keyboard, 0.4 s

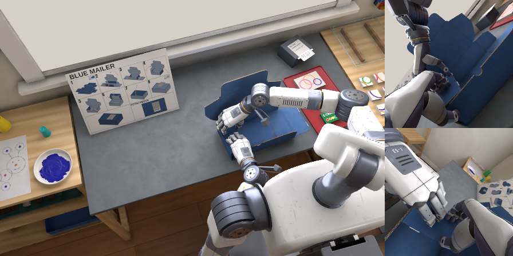R 156 1253 633, 0 100 2, -94 1 -33, 39, tips 15 19 124, 21 71 125, 4 74 125, -12 75 121, -27 78 109. L 180 1276 557, -25 89 39, 10 42 -90, 59, tips 15 -14 124, 21 -88 125, 4 -88 124, -13 -80 121, -28 -82 109. Base. Camera 1349, 0 89 46, 100 0 0

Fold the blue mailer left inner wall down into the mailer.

R> d12 r42 w5 z23 thumb 0 -3 0 index 0 5 0 middle 0 4 0 ring 0 3 0 little 0 4 0 L> x15 thumb 0 3 0 index 1 -2 0 middle 0 -1 1 ring 0 1 0
